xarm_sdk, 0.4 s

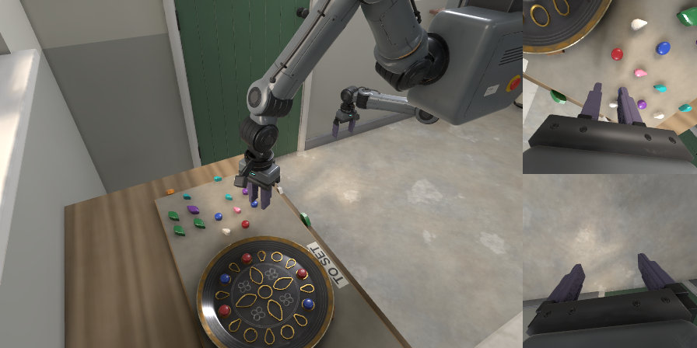R 529 -81 577, 0 0 -100, 0 100 0, 94. L 41 659 845, 0 0 -100, 91 41 0, 30. Base. Camera -474 922 1410, 68 -36 -64, -47 -88 -1
right.set_servo_cartesian([528.9, -81.1, 577.1, -179.9, 0.0, -180.0])
right.set_gripper_position(850)
left.set_servo_cartesian([40.9, 659.5, 844.8, 179.8, 0.0, 114.5])
left.set_gripper_position(272)
base.move(0.0, 0.0, 0.0)

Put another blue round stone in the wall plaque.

right.set_servo_cartesian([528.5, -81.1, 577.0, -180.0, 0.0, -180.0])
left.set_servo_cartesian([76.4, 658.2, 833.0, 180.0, -0.1, 119.1])
base.move(0.1, -0.1, 0.0)
